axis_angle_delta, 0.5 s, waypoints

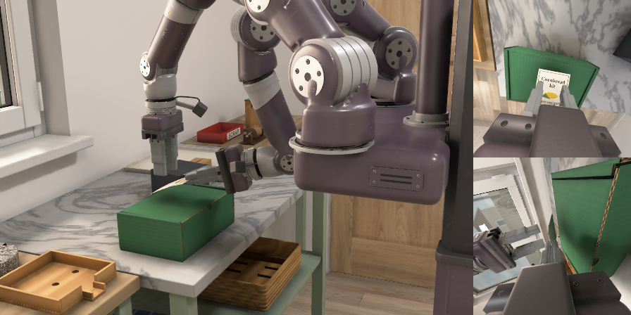R 429 -4 137, 94 22 -26, -26 -1 -96, 0. L 492 3 158, 0 -2 -100, 2 -100 2, 36. Base. Camera -186 1024 503, 43 -87 -26, -90 -44 -2

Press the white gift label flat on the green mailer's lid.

right position: -0.3 0.7 -0.4; rotation: 0.22 0.37 0.90 0.2
left position: 0.0 0.0 -0.4; rotation: -0.20 -0.41 0.89 0.2
base: 0.0 0.0 0.0
